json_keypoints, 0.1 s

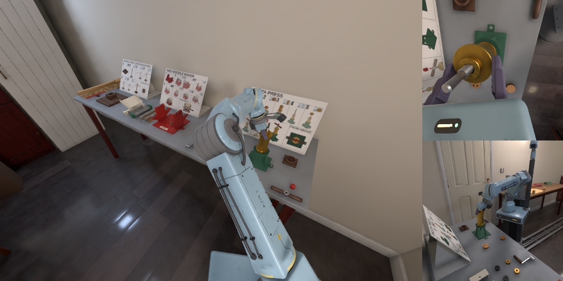R 593 15 199, -9 -47 -88, -99 17 1, 58. Base. Camera 24 195 641, 75 9 -65, 12 -99 0
{"arm": {"points": [603.1, 71.4, 304.2, 631.1, 8.8, 198.2, 554.0, 21.9, 199.0]}, "base": [0.0, 0.0, 0.000]}

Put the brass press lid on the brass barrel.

{"arm": {"points": [620.7, 74.6, 303.7, 627.4, 7.9, 198.4, 564.9, 36.3, 198.8]}, "base": [-0.1, 0.1, 0.000]}
